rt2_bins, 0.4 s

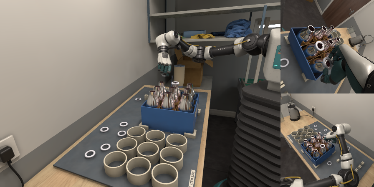R 424 -439 1135, 13 -8 -99, 36 93 -3, 21, tips 17 22 106, 17 72 107, 6 44 73, -10 40 64, -21 39 57. Base. Camera 1008 361 1409, -43 -83 -36, -88 47 -5

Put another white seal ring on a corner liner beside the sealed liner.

0 107 177 140 130 127 184 200 128 128 128 128 128 128 128 128 128 128 128 128 128 128 128 128 128 128
